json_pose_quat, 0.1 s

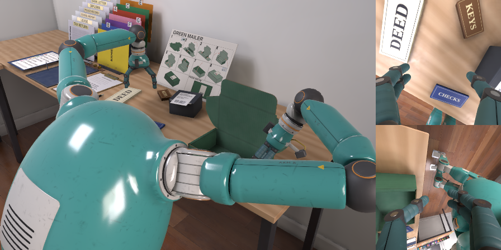R 339 -238 903, -37 37 -85, -92 -28 28, 36, tips 0 -27 146, 12 26 146, -12 26 146. L 549 493 874, -1 1 -100, 56 -83 -1, 111, tips 0 65 145, 12 -64 146, -12 -63 147. Base. Camera -345 -609 1487, 64 58 -51, 67 -74 0
{"right": {"position": [0.339, -0.238, 0.903], "rotation": [0.029, -0.753, 0.599, 0.270], "gripper": 0.036, "thumb": [0.000, -0.027, 0.146], "index": [0.012, 0.026, 0.146], "middle": [-0.012, 0.026, 0.146]}, "left": {"position": [0.549, 0.493, 0.874], "rotation": [0.005, -0.955, -0.295, 0.002], "gripper": 0.111, "thumb": [0.000, 0.065, 0.145], "index": [0.012, -0.064, 0.146], "middle": [-0.012, -0.063, 0.147]}, "base": [0.000, 0.000, 0.000]}

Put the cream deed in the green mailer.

{"right": {"position": [0.340, -0.239, 0.904], "rotation": [0.029, -0.753, 0.599, 0.269], "index": [0.012, 0.025, 0.147], "middle": [-0.012, 0.026, 0.147]}, "left": {"position": [0.550, 0.547, 0.875], "rotation": [0.005, -0.974, -0.228, 0.002], "index": [0.012, -0.063, 0.146], "middle": [-0.012, -0.063, 0.146]}}
